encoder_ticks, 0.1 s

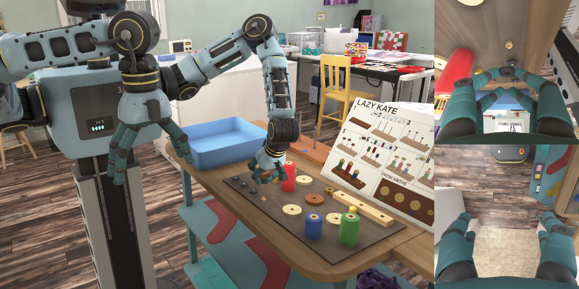R joints 120 13 -101 68 119 -97 -36, 508 -43 1154, 0 0 -100, 0 100 0, 112, tips 19 -66 131, 19 66 131, -19 66 131, -19 -66 131. L joints -39 134 3 113 123 -72 101, 292 382 911, -53 12 -84, -22 -97 0, 22, tips 18 20 131, 19 -18 131, -19 -11 129, -19 11 129. Torso joints 704. Base. Camera 1049 -229 1408, -80 48 -37, 53 85 -5
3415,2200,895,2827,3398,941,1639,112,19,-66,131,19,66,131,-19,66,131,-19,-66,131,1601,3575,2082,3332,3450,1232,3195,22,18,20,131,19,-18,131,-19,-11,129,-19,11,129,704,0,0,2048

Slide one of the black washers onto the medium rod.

3414,2199,895,2827,3397,942,1639,112,19,-66,131,19,66,131,-19,66,131,-19,-66,131,1800,3525,1963,3398,3405,1148,3148,6,18,14,129,19,-7,127,-19,-8,127,-19,8,127,704,0,0,2048
